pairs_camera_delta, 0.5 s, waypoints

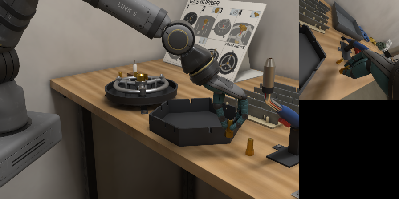R 169 52 834, 3 94 33, 99 3 -16, 5, tips 12 31 105, 18 51 106, 3 47 105. Base. Camera 1255, -2 -94 -33

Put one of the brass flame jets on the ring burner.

position x=-40 y=-88 z=+112 rotation rx=-1.0 ry=-34.9 rz=-12.2 grip=-5 thumb thumb_x=+2 thumb_y=+11 thumb_z=-3 index index_x=-1 index_y=-9 index_z=-3 middle middle_x=+0 middle_y=-3 middle_z=-2 | base forward=+0 left=+0 turn_left=+0.0
